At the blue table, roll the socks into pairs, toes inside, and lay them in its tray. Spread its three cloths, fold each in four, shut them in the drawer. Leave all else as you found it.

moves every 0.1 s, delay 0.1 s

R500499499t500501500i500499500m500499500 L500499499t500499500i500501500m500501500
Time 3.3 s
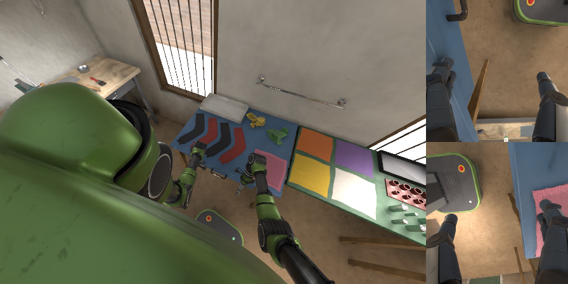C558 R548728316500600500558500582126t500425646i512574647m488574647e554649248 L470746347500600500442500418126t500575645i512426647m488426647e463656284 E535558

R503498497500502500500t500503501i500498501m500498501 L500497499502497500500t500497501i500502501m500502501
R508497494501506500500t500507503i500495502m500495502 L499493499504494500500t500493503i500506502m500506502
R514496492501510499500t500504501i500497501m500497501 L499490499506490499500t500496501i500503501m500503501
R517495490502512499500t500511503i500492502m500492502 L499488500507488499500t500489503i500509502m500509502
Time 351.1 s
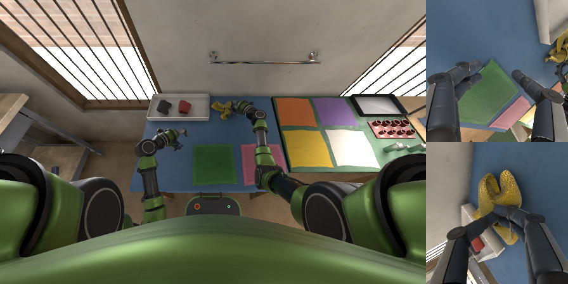C563 R534685411458570557541571443000t500494642i512503644m488508645e558645284 L458672342530588536557453568047t500532645i512468646m488469646e449650228 E500563

R500465496501499500500t500506497m500492497
R500461494501499501500
R499459493501498501500
R498459492502498502500
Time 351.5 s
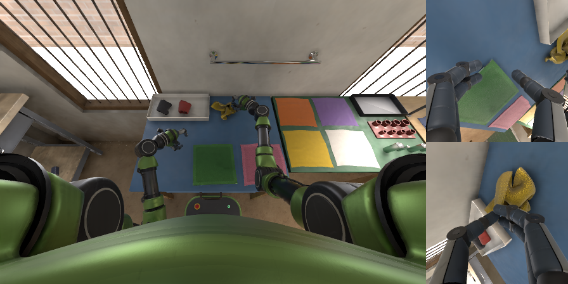C563 R534673410457570558542572444000t500494642i512503644m488508645e558646282 L458672342530588536557453568047t500532645i512468646m488469646e449650228 E500563

R497459491502498502500
R496461489502498502500
R495462488502498502500
R495467487
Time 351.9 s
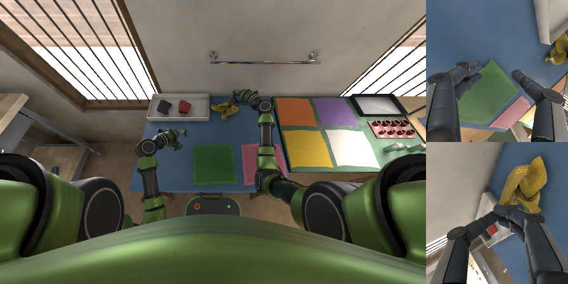C563 R532659407454568558542574447000t500494642i512503644m488508645e558646280 L458672342530588536557453568047t500532645i512468646m488469646e449650228 E500563

R495472488502499501500
R496482492
R497490496501499501500
hold
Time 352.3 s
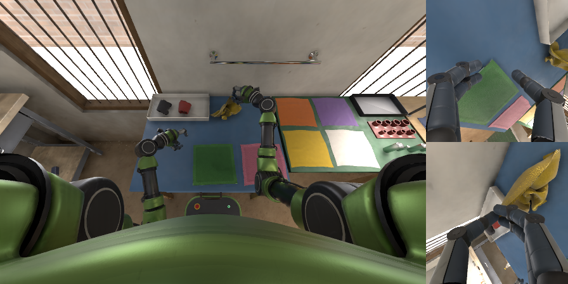C563 R531651403453566559541575449000t500494642i512503644m488508645e558647278 L458672342530588536557453568047t500532645i512468646m488469646e449650228 E500563

hold
hold
hold
hold
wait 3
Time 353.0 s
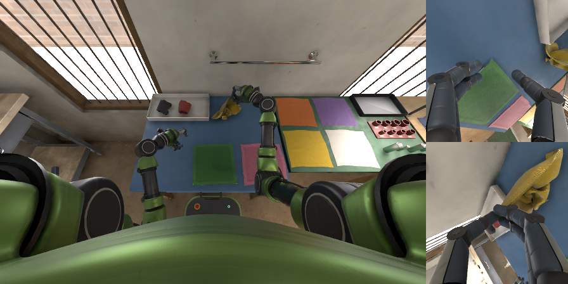C563 R530650403452566558541575449000t500494642i512503644m488508645e558647278 L458672342530588536557453568047t500532645i512468646m488469646e449650228 E500563

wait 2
R499492496
R498483493501499500500
R496476489501499501500
R495472487501498501500
R494470485502498501500
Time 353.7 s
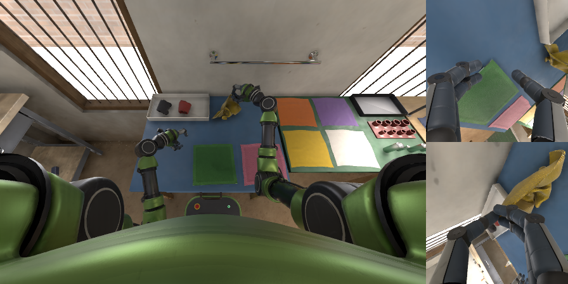C563 R530646402452565559541576450000t500494642i512503644m488508645e558647277 L458672342530588536557453568047t500532645i512468646m488469646e449650228 E500563

R494468484502498501500
R494467482502498502500
R493466481501498502500
R493466480501498502500
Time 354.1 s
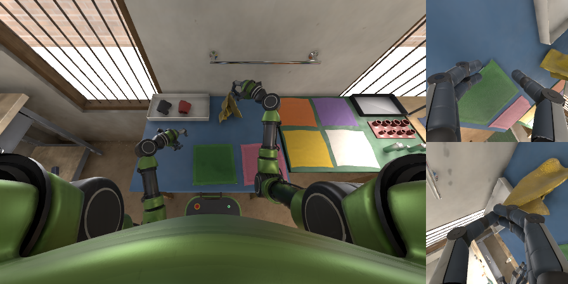C563 R528635397450563559541577452000t500494642i512503644m488508645e558648276 L458672342530588536557453568047t500532645i512468646m488469646e449650228 E500563

R493466479502498501500
R493467477502497502500
R493468476502497502500
R493469476
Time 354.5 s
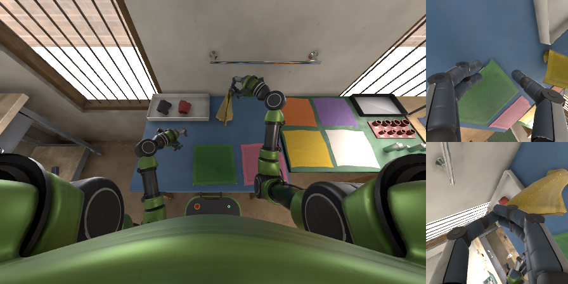C563 R525623390447561559541579455000t500494642i512503644m488508645e557648275 L458672342530588536557453568047t500532645i512468646m488469646e449650228 E500563

R493471476502498501500
R493474476502498501500
R494476477501497502500
R494478479501498502500
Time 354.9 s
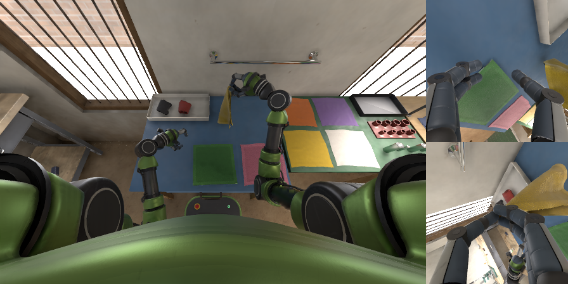C563 R523613381445559559541581457000t500494642i512503644m488508645e557648274 L458672342530588536557453568047t500532645i512468646m488469646e449650228 E500563

R495482481501498501500
R497488487501499501500
hold
hold
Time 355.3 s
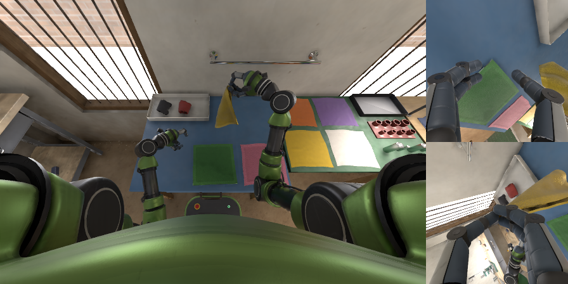C563 R521607375442558558541582459000t500494642i512503644m488508645e557649273 L458672342530588536557453568047t500532645i512468646m488469646e449650228 E500563

R500499498
hold
hold
hold
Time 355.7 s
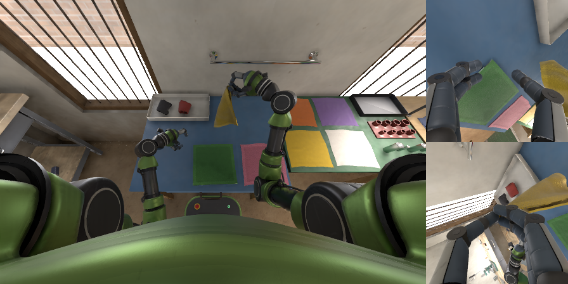C563 R521607375442557558540582459000t500494642i512503644m488508645e557649273 L458672342530588536557453568047t500532645i512468646m488469646e449650228 E500563

hold
hold
hold
hold
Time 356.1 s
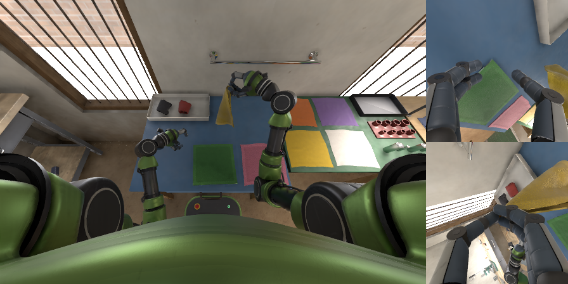C563 R521607375442557558540582459000t500494642i512503644m488508645e557649273 L458672342530588536557453568047t500532645i512468646m488469646e449650228 E500563

hold
hold
hold
hold
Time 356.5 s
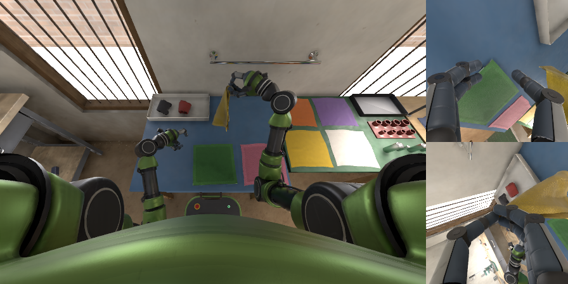C563 R521607375442557558540582459000t500494642i512503644m488508645e557649273 L458672342530588536557453568047t500532645i512468646m488469646e449650228 E500563

hold
hold
hold
hold
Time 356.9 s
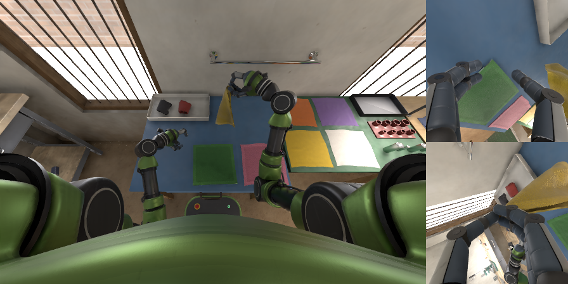C563 R521607375442557558540582459000t500494642i512503644m488508645e557649273 L458672342530588536557453568047t500532645i512468646m488469646e449650228 E500563

hold
hold
hold
hold
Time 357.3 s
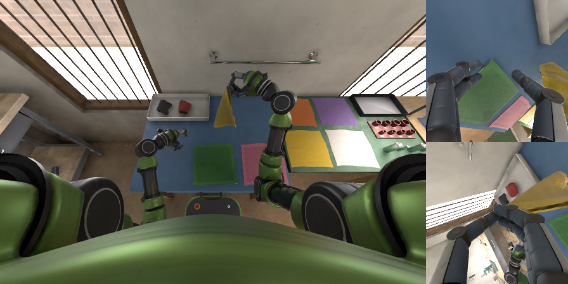C563 R521607375442557558540582459000t500494642i512503644m488508645e557649273 L458672342530588536557453568047t500532645i512468646m488469646e449650228 E500563

hold
hold
hold
hold
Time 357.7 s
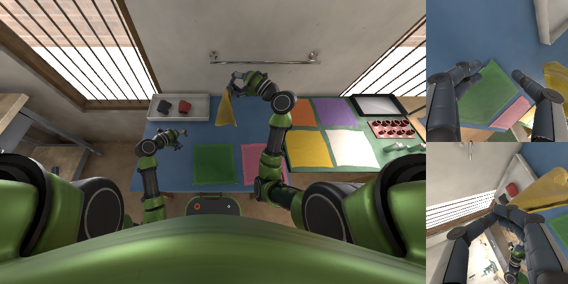C563 R521607375442557558540582459000t500494642i512503644m488508645e557649273 L458672342530588536557453568047t500532645i512468646m488469646e449650228 E500563

hold
hold
hold
hold
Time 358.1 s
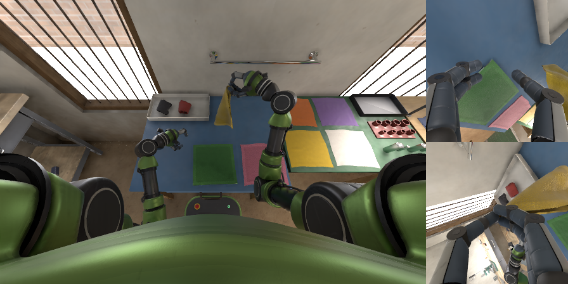C563 R521607375442557558540582459000t500494642i512503644m488508645e557649273 L458672342530588536557453568047t500532645i512468646m488469646e449650228 E500563

hold
hold
hold
hold
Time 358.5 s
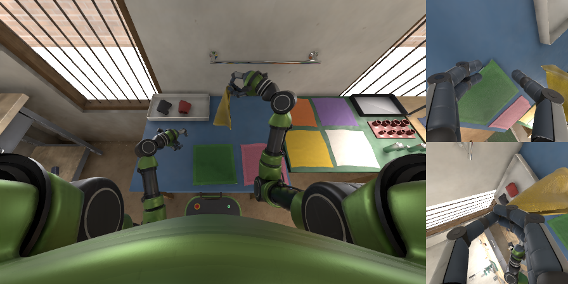C563 R521607375442557558540582459000t500494642i512503644m488508645e557649273 L458672342530588536557453568047t500532645i512468646m488469646e449650228 E500563

hold
hold
hold
hold
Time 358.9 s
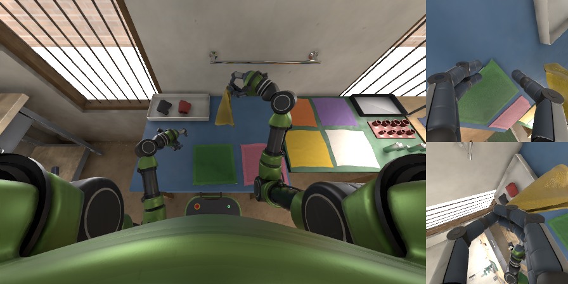C563 R521607375442557558540582459000t500494642i512503644m488508645e557649273 L458672342530588536557453568047t500532645i512468646m488469646e449650228 E500563

hold
hold
hold
hold
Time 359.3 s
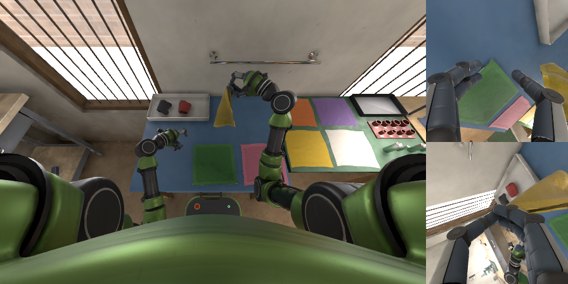C563 R521607375442557558540582459000t500494642i512503644m488508645e557649273 L458672342530588536557453568047t500532645i512468646m488469646e449650228 E500563

hold
hold
hold
hold
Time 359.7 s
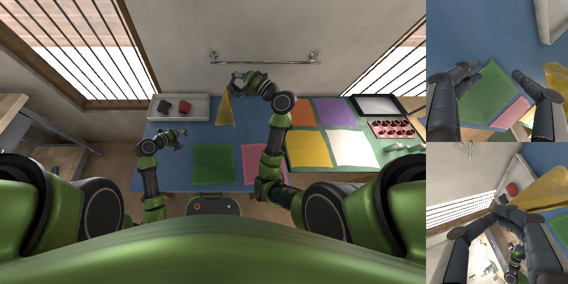C563 R521607375442557558540582459000t500494642i512503644m488508645e557649273 L458672342530588536557453568047t500532645i512468646m488469646e449650228 E500563

hold
hold
hold
hold
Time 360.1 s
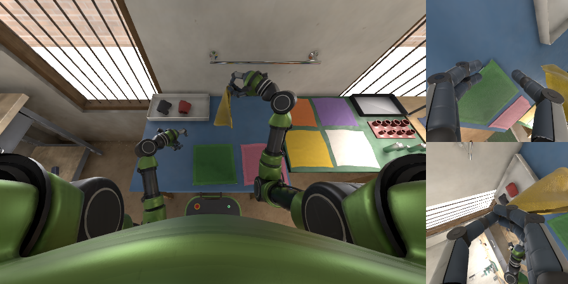C563 R521607375442557558540582459000t500494642i512503644m488508645e557649273 L458672342530588536557453568047t500532645i512468646m488469646e449650228 E500563

hold
hold
hold
hold
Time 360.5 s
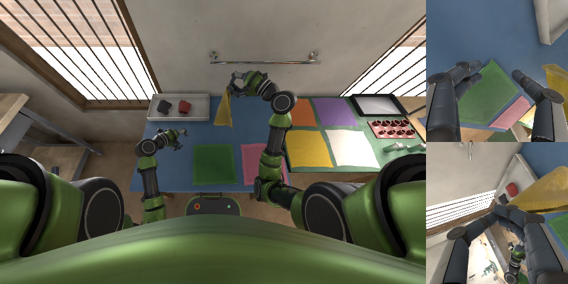C563 R521607375442557558540582459000t500494642i512503644m488508645e557649273 L458672342530588536557453568047t500532645i512468646m488469646e449650228 E500563

hold
hold
hold
hold
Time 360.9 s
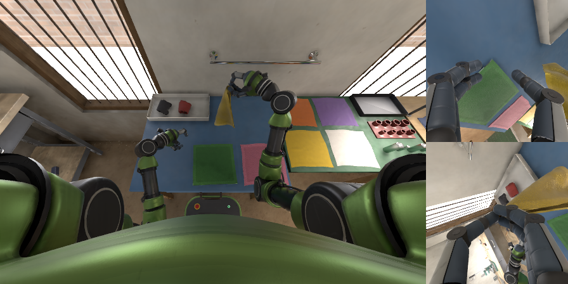C563 R521607375442557558540582459000t500494642i512503644m488508645e557649273 L458672342530588536557453568047t500532645i512468646m488469646e449650228 E500563

hold
hold
hold
hold
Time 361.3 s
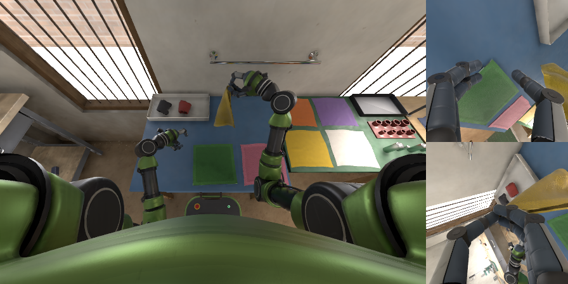C563 R521607375442557558540582459000t500494642i512503644m488508645e557649273 L458672342530588536557453568047t500532645i512468646m488469646e449650228 E500563

hold
hold
hold
hold
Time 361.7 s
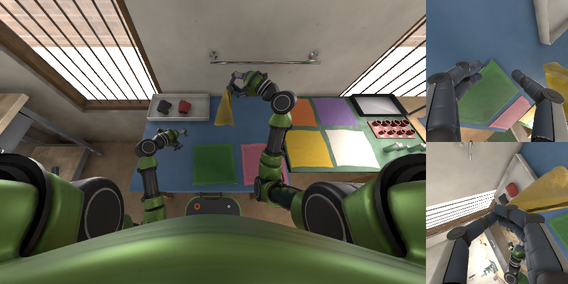C563 R521607375442557558540582459000t500494642i512503644m488508645e557649273 L458672342530588536557453568047t500532645i512468646m488469646e449650228 E500563

hold
hold
hold
hold
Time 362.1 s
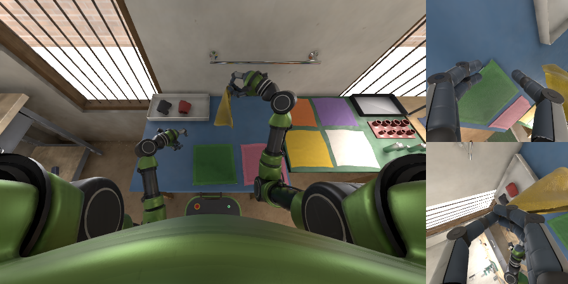C563 R521607375442557558540582459000t500494642i512503644m488508645e557649273 L458672342530588536557453568047t500532645i512468646m488469646e449650228 E500563

hold
hold
hold
hold
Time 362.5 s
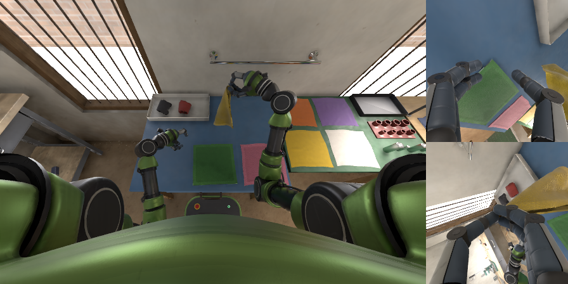C563 R521607375442557558540582459000t500494642i512503644m488508645e557649273 L458672342530588536557453568047t500532645i512468646m488469646e449650228 E500563

hold
hold
hold
hold
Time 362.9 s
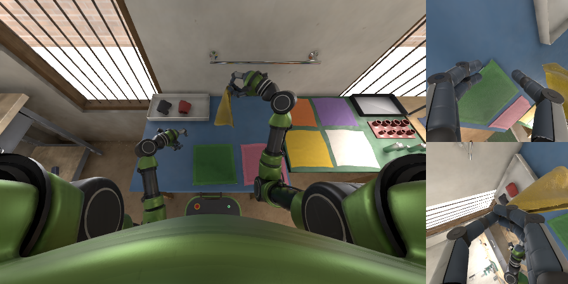C563 R521607375442557558540582459000t500494642i512503644m488508645e557649273 L458672342530588536557453568047t500532645i512468646m488469646e449650228 E500563

hold
hold
hold
hold
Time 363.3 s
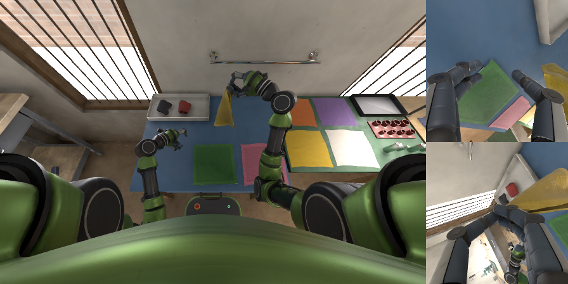C563 R521607375442557558540582459000t500494642i512503644m488508645e557649273 L458672342530588536557453568047t500532645i512468646m488469646e449650228 E500563

hold
hold
hold
hold
